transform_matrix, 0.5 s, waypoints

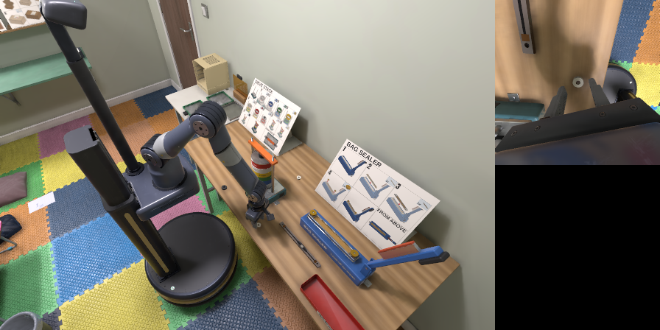R 301 -369 34, 0 1 -100, -93 -36 -1, 44. Base. Camera -30 -898 1051, 34 60 -72, 83 -55 -6
matrix: 0.361 -0.933 0.004 0.301 -0.933 -0.361 0.006 -0.369 -0.004 -0.006 -1.000 0.034; gripper: 0.044
base: 0.000 0.000 0.000

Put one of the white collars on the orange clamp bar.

matrix: 0.361 -0.933 0.004 0.300 -0.933 -0.361 0.006 -0.370 -0.004 -0.006 -1.000 0.014
